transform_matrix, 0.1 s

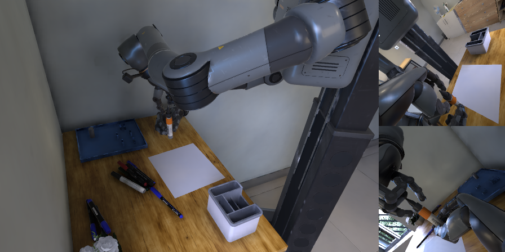R 436 6 91, -27 96 -10, 96 27 -5, 12, tips 17 31 123, 25 59 126, 6 59 124, -14 43 56. L 435 14 173, -3 -9 -100, 100 0 -3, 14, tips 16 -25 123, 25 -68 125, 6 -44 74, -13 -40 66. Base. Camera 306 766 625, 6 -83 -56, -99 -11 5
right matrix: 0.021 0.963 -0.270 0.436 0.106 0.266 0.958 0.006 0.994 -0.049 -0.097 0.091; gripper: 0.012; thumb: 0.017 0.031 0.123; index: 0.025 0.059 0.126; middle: 0.006 0.059 0.124; ring: -0.014 0.043 0.056
left matrix: -0.001 1.000 -0.029 0.435 0.996 -0.002 -0.091 0.014 -0.091 -0.029 -0.995 0.173; gripper: 0.014; thumb: 0.016 -0.025 0.123; index: 0.025 -0.068 0.125; middle: 0.006 -0.044 0.074; ring: -0.013 -0.040 0.066
base: 0.000 0.000 0.000

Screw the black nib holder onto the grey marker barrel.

right matrix: 0.021 0.963 -0.270 0.436 0.107 0.266 0.958 0.006 0.994 -0.049 -0.097 0.091; gripper: 0.000; thumb: 0.019 0.047 0.118; index: 0.025 0.050 0.123; middle: 0.006 0.053 0.121; ring: -0.013 0.043 0.056
left matrix: -0.262 0.964 -0.036 0.437 0.961 0.257 -0.103 0.016 -0.090 -0.062 -0.994 0.173; thumb: 0.017 -0.025 0.123; index: 0.026 -0.067 0.125
